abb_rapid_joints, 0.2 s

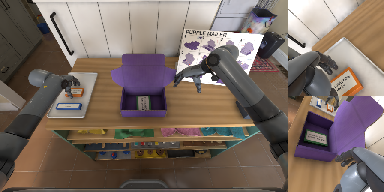R joints 25 46 -18 106 69 -82 -25, 559 -217 968, -8 -8 -99, 49 87 -11, 96, tips 17 -13 122, 29 106 123, 6 107 124, -18 107 121. L joints 14 44 -12 88 38 -57 13, 619 411 874, -1 0 -100, -100 1 1, 77, tips 17 0 124, 28 -94 125, 6 -92 125, -17 -92 121. Torso joints 717. Base. Head 0 53. Camera 125 0 1464, 61 0 -80, 0 -100 0
T_ROB_R: MoveAbsJ [25.0,46.0,-18.4,106.0,69.5,-82.2,-24.9], vmax, fine, tool0;
T_ROB_R: g_MoveTo 96.0;
T_ROB_R: Set_thumb [17.0,-12.7,121.8];
T_ROB_R: Set_index [29.1,106.0,123.5];
T_ROB_R: Set_middle [5.6,107.0,124.4];
T_ROB_R: Set_ring [-18.0,107.4,120.7];
T_ROB_L: MoveAbsJ [13.9,44.2,-12.4,88.0,38.1,-57.3,13.0], vmax, fine, tool0;
T_ROB_L: g_MoveTo 76.8;
T_ROB_L: Set_thumb [17.1,0.0,123.8];
T_ROB_L: Set_index [27.9,-94.3,124.9];
T_ROB_L: Set_middle [5.6,-92.3,124.5];
T_ROB_L: Set_ring [-16.7,-92.2,120.9];
Set_torso [717.4];
Set_base [0.0,0.0,0.0];
Set_head [0.0,52.7];

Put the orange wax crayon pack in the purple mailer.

T_ROB_R: Set_thumb [17.4,-12.9,122.0];
T_ROB_R: Set_index [29.3,105.9,123.8];
T_ROB_R: Set_middle [5.6,106.8,124.4];
T_ROB_R: Set_ring [-17.5,107.2,120.7];
T_ROB_L: MoveAbsJ [13.8,43.5,-12.9,86.7,37.5,-55.9,12.7], vmax, fine, tool0;
T_ROB_L: g_MoveTo 69.6;
T_ROB_L: Set_thumb [17.1,-4.1,124.2];
T_ROB_L: Set_index [28.0,-91.4,124.9];
T_ROB_L: Set_middle [5.6,-90.8,124.5];
T_ROB_L: Set_ring [-16.9,-92.0,120.9];
